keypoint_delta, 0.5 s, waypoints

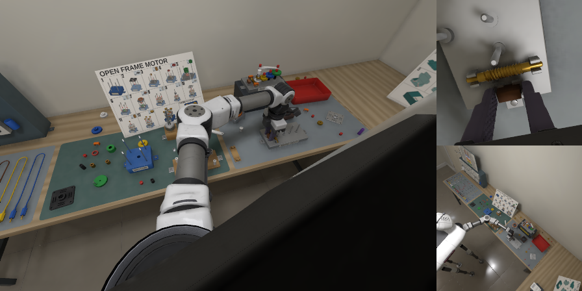R 232 626 547, 1 100 -1, 28 -1 -96, 31. Base. Head -30 52. Camera 666, 0 79 61, 100 0 0

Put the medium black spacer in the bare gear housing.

R489475495502500500502500500 B500500500
